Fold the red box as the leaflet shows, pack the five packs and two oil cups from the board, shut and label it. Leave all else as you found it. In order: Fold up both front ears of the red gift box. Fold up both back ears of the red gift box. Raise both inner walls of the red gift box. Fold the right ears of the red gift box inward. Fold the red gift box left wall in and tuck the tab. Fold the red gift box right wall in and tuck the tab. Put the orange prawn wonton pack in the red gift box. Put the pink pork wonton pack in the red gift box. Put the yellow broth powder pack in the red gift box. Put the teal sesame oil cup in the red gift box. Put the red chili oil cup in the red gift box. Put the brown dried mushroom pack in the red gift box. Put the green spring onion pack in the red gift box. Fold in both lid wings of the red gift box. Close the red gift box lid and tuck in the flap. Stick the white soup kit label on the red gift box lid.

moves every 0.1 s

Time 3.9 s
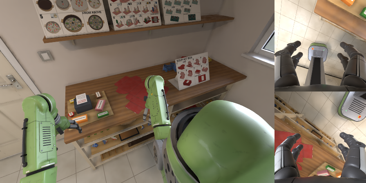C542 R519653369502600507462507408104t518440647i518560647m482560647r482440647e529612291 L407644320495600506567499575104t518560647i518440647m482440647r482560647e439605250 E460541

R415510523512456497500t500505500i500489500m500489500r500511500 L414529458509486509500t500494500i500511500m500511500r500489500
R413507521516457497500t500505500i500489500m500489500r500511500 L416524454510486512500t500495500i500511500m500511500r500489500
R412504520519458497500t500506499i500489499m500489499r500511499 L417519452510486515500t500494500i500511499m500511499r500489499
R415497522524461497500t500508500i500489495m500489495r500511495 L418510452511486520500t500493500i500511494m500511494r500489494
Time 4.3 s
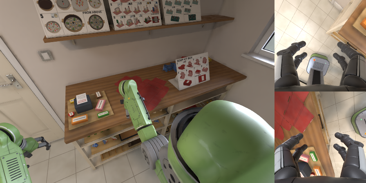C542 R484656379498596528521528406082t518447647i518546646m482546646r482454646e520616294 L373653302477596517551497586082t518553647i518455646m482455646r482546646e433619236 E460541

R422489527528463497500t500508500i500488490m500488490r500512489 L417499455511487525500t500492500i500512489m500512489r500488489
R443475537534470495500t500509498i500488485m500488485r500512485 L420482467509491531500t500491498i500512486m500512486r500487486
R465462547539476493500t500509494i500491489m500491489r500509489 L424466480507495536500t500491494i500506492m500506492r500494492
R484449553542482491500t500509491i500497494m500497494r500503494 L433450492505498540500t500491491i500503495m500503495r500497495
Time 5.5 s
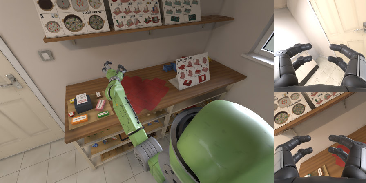C542 R463596419484496599589543516042t518470631i518528631m482529631r482471630e513626297 L318596292405497530524550583042t518530631i518472630m482472630r482529630e430632227 E460541

Rm500501500
Ri500501500
hold
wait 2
R502498499 L501498499
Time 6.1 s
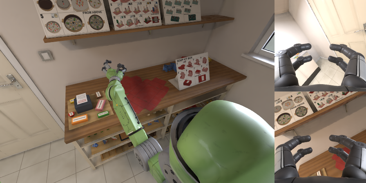C542 R463593419484492598590540518043t518470630i518530631m482530631r482470630e513627297 L318594293405493530522553582043t518530631i518471631m482471631r482530631e430632227 E460541

R503498499
L501498498
hold
L501499499
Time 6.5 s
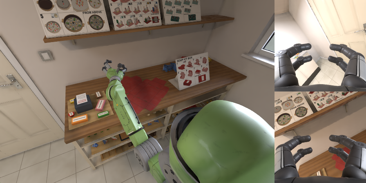C542 R464593419484492598590540518044t518470630i518530631m482530631r482470630e513627296 L318593292405493530522553582043t518530631i518471631m482471631r482530631e430632227 E460541

hold
R496491497504498498500 L504491503500502505500
R488478493512494494500 L508476508500505512500
R476463484521489489500 L518459516500510521500
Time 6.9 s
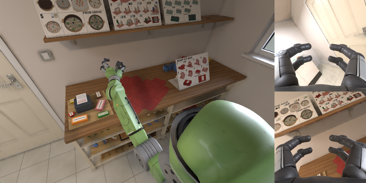C542 R460588417478482596591532527044t518470630i518530631m482530631r482470630e513627296 L320587295408483535520555581043t518530631i518471631m482471631r482530631e430632227 E460541

R465451474530485484500 L530445524500515530500
R457448462537483480500 L544442530499518536500
R454455452539482478500 L554447533497520538500
R453468445538482477500 L562460533494521537500
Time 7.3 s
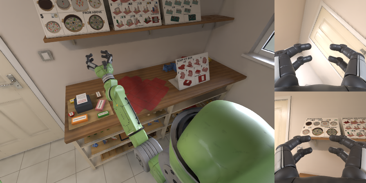C542 R442568400449451570584487552044t518470630i518530631m482530631r482470630e514626296 L339564309437446556510565575043t518530631i518471631m482471631r482530631e430633227 E460541

R453481440538482475500 L568472532491522536500
R456497439537484473500 L569489531487521534500
R460513443535486470500 L566505530483519532500
R466531454532490467500 L555523528477515530500
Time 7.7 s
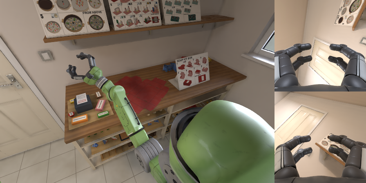C542 R425567378422449536563439549044t518470630i518530631m482530631r482470630e514626295 L364561321476439576497578562043t518530631i518471631m482471631r482530631e432630226 E460541

R473546468530494463500 L540540526472509529500
R483560481528497460500 L524555522467503528500
R492568491526499459500 L511568516463499526500
R503574498523500457500 L500576507460497523500
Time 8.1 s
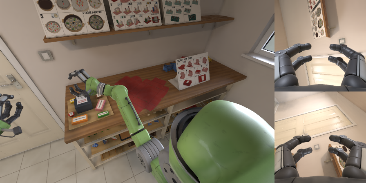C542 R417594368402492518511402514044t518470630i518530631m482530631r482470630e516625295 L376586331499480598464591518043t518530631i518470631m482470631r482530631e432628224 E460541

R514576503520501456500 L492583496458496520500
R527577506517501455500 L486585483456495518500
R537576505514499455500 L482585469454495515500
R545571497510494455500 L489582457454497509500
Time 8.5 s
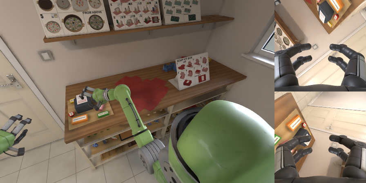C542 R426623371411540521458409493044t518470630i518530631m482530631r482470630e518624293 L371619325492532595446578469043t518530631i518470631m482470631r482530631e433627222 E460541

R551565483506489456500 L503576447454501503500
R553557469502483457500 L519566441454506498500
R553548458499477459500 L533554440456510496500
R551537452498472461500 L542541441458514495500
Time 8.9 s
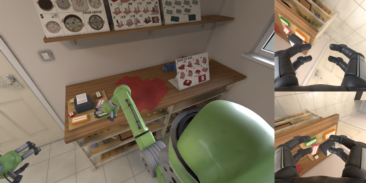C542 R451651358450586507417454470044t518470630i518530631m482530631r482470630e519621290 L379651298498585553440542431043t518530631i518470631m482470631r482530631e436623220 E460541

R548526450497469463500e496489493 L546529443460517495500e504489502
R539515456497470469500 L542517451466518496500
R528507467497474477500 L532507464475516498500
R516502479498481486500 L521502479485512498500
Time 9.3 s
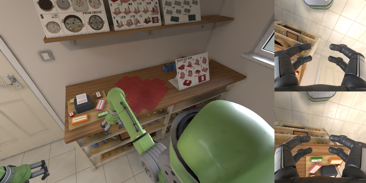C542 R467657342487599493422485439044t518470630i518530631m482530631r482470630e519617287 L394657279508599513427515434043t518530631i518470631m482470631r482530631e441619219 E460541

R507500489 L511500491493506498500
hold
hold
R499499499499500500500
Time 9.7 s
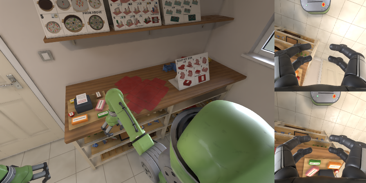C542 R468657341490599492425487435044t518470630i518530631m482530631r482470630e519616286 L395658278510599509425514435043t518530631i518470631m482470631r482530631e441617220 E460541

hold
hold
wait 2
R500500499
R500501499
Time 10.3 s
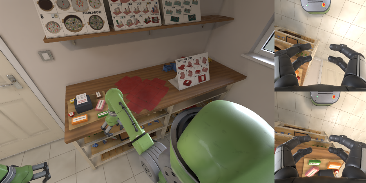C542 R468657341490599491425487435044t518470630i518530631m482530631r482470630e518616286 L395658278511599509425514436043t518530631i518470631m482470631r482530631e441617220 E460541

hold
hold
hold
B501498499
R500499499 B503493498
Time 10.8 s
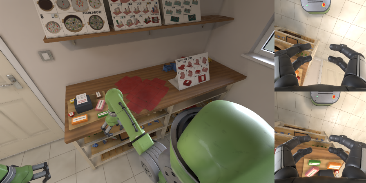C542 R468658341490599491425487435044t518470630i518530631m482530631r482470630e519616286 L395658278511599509425514436043t518530631i518470631m482470631r482530631e441617220 E460541

B507486495
B511478492
B516470489
B519463486
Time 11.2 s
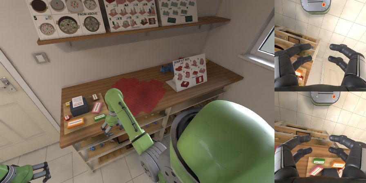C541 R468657342490599491425487435044t518470630i518530631m482530631r482470630e519616288 L396658279511599510425514436043t518530631i518470631m482470631r482530631e442617222 E460541

B522456484
B524450482
B527445480
B529441478
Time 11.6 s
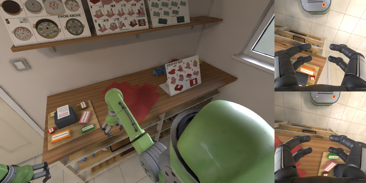C542 R468658341490599491425487435044t518470630i518530631m482530631r482470630e519616287 L395658278511599509425514436043t518530631i518470631m482470631r482530631e441617220 E460541

R502500500 B531438477
B532434476
B533433476
B533432475
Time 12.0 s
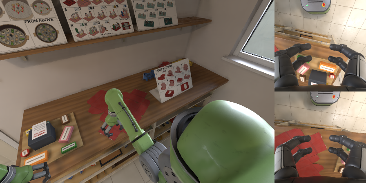C542 R468658341490599491425487435044t518470630i518530631m482530631r482470630e519616286 L395658278511599509425514436043t518530631i518470631m482470631r482530631e441617220 E460541

B534432475
B533434476
B532436477
B530439478
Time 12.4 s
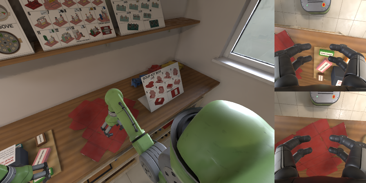C542 R468658340490599491425486435044t518470630i518530631m482530631r482470630e518616285 L395658278511599509425514436043t518530631i518470631m482470631r482530631e441617219 E460541

B528443479
B525448481
B523453483
B520460485
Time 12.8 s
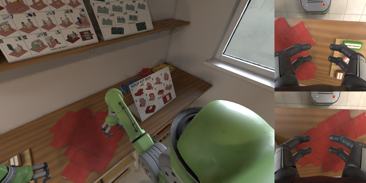C542 R468658340490599491425486435044t518470630i518530631m482530631r482470630e518616285 L395658277510599509425514436043t518530631i518470631m482470631r482530631e441617218 E460541

B517467487
B513474490
B509482494
B505490497
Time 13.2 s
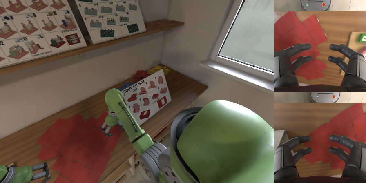C542 R468658340490599491425486435044t518470630i518530631m482530631r482470630e518616285 L395658277510599509425514436043t518530631i518470631m482470631r482530631e441617218 E460541

hold
hold
hold
hold
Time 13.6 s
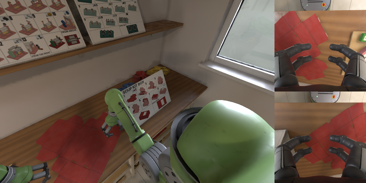C542 R468658340490599491425487435044t518470630i518530631m482530631r482470630e519616287 L395658278511599509425514436043t518530631i518470631m482470631r482530631e441617220 E460541

hold
hold
hold
hold
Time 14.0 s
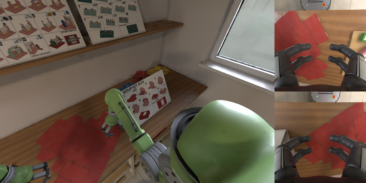C542 R468658340490599491425486435044t518470630i518530631m482530631r482470630e518616286 L395658278511599509425514436043t518530631i518470631m482470631r482530631e441617219 E460541

hold
E501500
E516505
E545515
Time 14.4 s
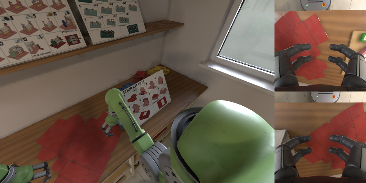C542 R469658341490599491424487436044t518470630i518530631m482530631r482470630e519616286 L396658279511599509424514436043t518530631i518470631m482470631r482530631e441617221 E460541

E580527
E608537
E621542
E615540
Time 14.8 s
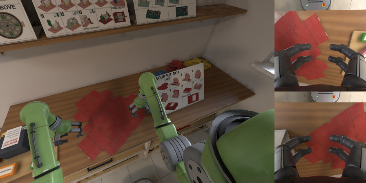C549 R513655346487599495406487468044t518470630i518530631m482530631r482470630e539613277 L422655316513599505406514469043t518530631i518470631m482470631r482530631e442614244 E482549

E591531
E556519
hold
hold
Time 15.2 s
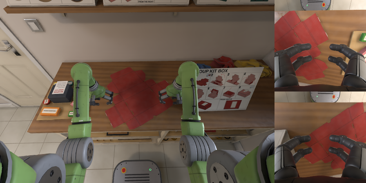C555 R547653339487599499401487498044t518470630i518530631m482530631r482470630e552611265 L451653337514599500401514498043t518530631i518470631m482470631r482530631e450612263 E499555

hold
hold
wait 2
R502502502500498500500 L506502495500498500500
R505505506500495500500 L513505491500495500500
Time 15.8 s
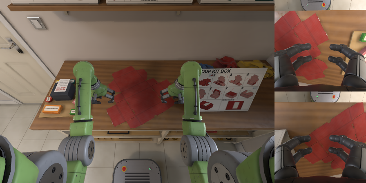C555 R549653339487599499401487498044t518470630i518530631m482530631r482470630e553611265 L454653338514599500401514499043t518530631i518470631m482470631r482530631e451612263 E500555

R509510512500490500500 L524510485500490500500
R513513516500487500500 L532513479500486500500
R515516519501485500500 L538516475500484500500
R516517520501484500500 L540517473500484500500
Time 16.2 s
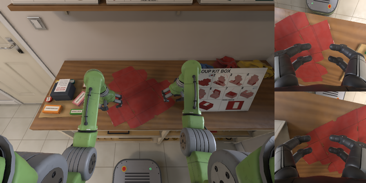C555 R554658345486599497403486482044t518470630i518530631m482530631r482470630e554613272 L466658330513599503403514482043t518530631i518470631m482470631r482530631e453615254 E500555

R516517520501483500500 L540518473500484500500
R515517520501483500500 L540518473500483499500
R514516520501484500500 L538517474500484499500
R514515519501485499500 L536516476499485499500
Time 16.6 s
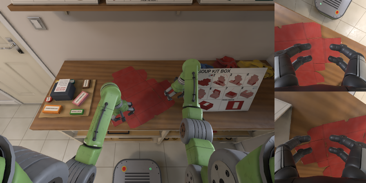C555 R560666354487599493410485460044t518470630i518530631m482530631r482470630e557616283 L483665320512599506410513459043t518530631i518470631m482470631r482530631e453618244 E500555

R511511514502488499500 L527512482499489499500
R507508509502492500500 L518508487500492499500
R503503504501496500500 L509503493
hold
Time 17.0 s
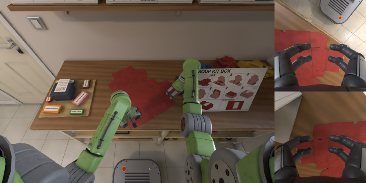C555 R563669358487599492415485449044t518470630i518530631m482530631r482470630e558617287 L491669314511599507415513448043t518530631i518470631m482470631r482530631e451619240 E500555

hold
hold
hold
hold
L500500499
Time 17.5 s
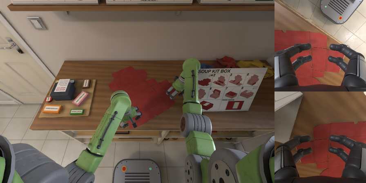C555 R563669359488599493415486449044t518470630i518530631m482530631r482470630e558617287 L491669315512599507415514449043t518530631i518470631m482470631r482530631e451619241 E500555

hold
L499500499
Le502511504
Le502511504
hold
